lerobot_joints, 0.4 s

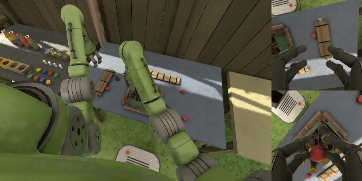R joints -45 16 58 44 105 165 105, 440 156 251, 0 -1 -100, 71 71 -1, 26, tips 18 -21 147, 18 21 147, -18 22 146, -18 -22 146. L joints 29 6 89 23 75 -164 -57, 493 424 312, 0 -1 -100, 22 98 0, 42, tips 19 29 147, 18 -29 147, -18 -29 147, -18 29 146. Torso joints 782. Base. Camera 98 24 814, 49 16 -85, 32 -95 0
{"right_j1.pos": -44.6, "right_j2.pos": 15.9, "right_j3.pos": 57.5, "right_j4.pos": 44.3, "right_j5.pos": 104.9, "right_j6.pos": 164.5, "right_j7.pos": 104.6, "right_grip.pos": 21, "right_thumb_x.pos": 18.4, "right_thumb_y.pos": -21.0, "right_thumb_z.pos": 146.8, "right_index_x.pos": 18.4, "right_index_y.pos": 21.2, "right_index_z.pos": 146.6, "right_middle_x.pos": -18.4, "right_middle_y.pos": 21.9, "right_middle_z.pos": 146.2, "right_ring_x.pos": -18.4, "right_ring_y.pos": -21.7, "right_ring_z.pos": 146.2, "left_j1.pos": 28.8, "left_j2.pos": 6.0, "left_j3.pos": 89.1, "left_j4.pos": 23.2, "left_j5.pos": 74.9, "left_j6.pos": -164.2, "left_j7.pos": -56.8, "left_grip.pos": 33, "left_thumb_x.pos": 18.6, "left_thumb_y.pos": 29.3, "left_thumb_z.pos": 146.6, "left_index_x.pos": 18.4, "left_index_y.pos": -28.7, "left_index_z.pos": 146.6, "left_middle_x.pos": -18.4, "left_middle_y.pos": -28.8, "left_middle_z.pos": 146.6, "left_ring_x.pos": -18.4, "left_ring_y.pos": 29.0, "left_ring_z.pos": 146.2, "t1.pos": 782.4, "forward.pos": 0.0, "left.pos": 0.0, "turn_left.pos": 0.0}

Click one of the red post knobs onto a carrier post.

{"right_j1.pos": -50.1, "right_j2.pos": 28.4, "right_j3.pos": 24.0, "right_j4.pos": 60.2, "right_j5.pos": 120.1, "right_j6.pos": 147.8, "right_j7.pos": 125.1, "right_grip.pos": 21, "right_thumb_x.pos": 18.4, "right_thumb_y.pos": -21.2, "right_thumb_z.pos": 146.9, "right_index_x.pos": 18.4, "right_index_y.pos": 21.5, "right_index_z.pos": 146.7, "right_middle_x.pos": -18.4, "right_middle_y.pos": 15.9, "right_middle_z.pos": 146.2, "right_ring_x.pos": -18.4, "right_ring_y.pos": -16.7, "right_ring_z.pos": 146.2, "left_j1.pos": 28.8, "left_j2.pos": 6.0, "left_j3.pos": 89.3, "left_j4.pos": 23.1, "left_j5.pos": 74.9, "left_j6.pos": -164.2, "left_j7.pos": -56.7, "left_grip.pos": 33, "left_thumb_x.pos": 18.7, "left_thumb_y.pos": 29.3, "left_thumb_z.pos": 146.6, "left_index_x.pos": 18.4, "left_index_y.pos": -28.5, "left_index_z.pos": 146.5, "left_middle_x.pos": -18.4, "left_middle_y.pos": -29.5, "left_middle_z.pos": 146.5, "left_ring_x.pos": -18.4, "left_ring_y.pos": 29.1, "left_ring_z.pos": 146.1, "t1.pos": 782.4, "forward.pos": 0.0, "left.pos": 0.0, "turn_left.pos": 0.0}
